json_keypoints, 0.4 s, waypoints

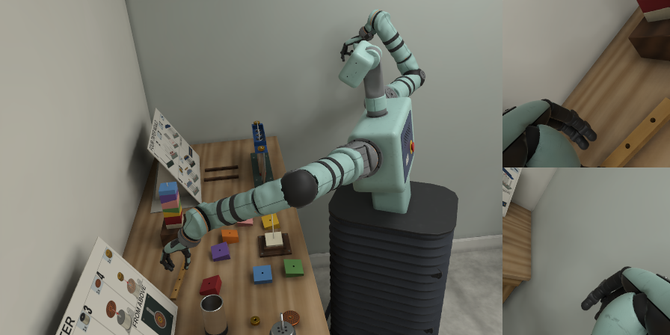R 259 -483 1252, 12 6 -99, 97 -24 10, 23, tips 12 15 104, 13 64 105, 5 36 62. L 489 592 927, 0 0 -100, -94 -33 0, 30, tips 13 -18 104, 20 -60 106, 5 -61 105. Base. Camera -175 1335 1748, 41 -78 -47, -90 -42 -9
{"right": {"points": [244.5, -490.6, 1370.7, 237.9, -478.2, 1249.6, 279.6, -488.7, 1253.9], "thumb": [12.1, 14.6, 104.1], "index": [12.6, 64.5, 105.1], "middle": [5.3, 36.3, 62.0]}, "left": {"points": [488.2, 591.6, 1046.9, 465.3, 583.3, 926.8, 512.2, 599.8, 927.0], "thumb": [12.7, -18.2, 104.4], "index": [19.7, -60.4, 105.5], "middle": [5.5, -60.7, 105.4]}, "base": [0.0, 0.0, 0.000]}

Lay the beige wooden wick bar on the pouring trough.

{"right": {"points": [244.9, -490.5, 1370.7, 238.3, -478.1, 1249.6, 279.9, -488.5, 1253.9], "thumb": [12.3, 14.4, 104.1], "index": [12.7, 64.5, 105.0], "middle": [5.3, 36.4, 61.5]}, "left": {"points": [489.9, 590.2, 1046.6, 466.6, 581.7, 926.5, 514.1, 598.4, 926.7], "thumb": [12.9, -18.0, 104.4], "index": [19.9, -60.9, 105.6], "middle": [5.4, -61.1, 104.9]}}
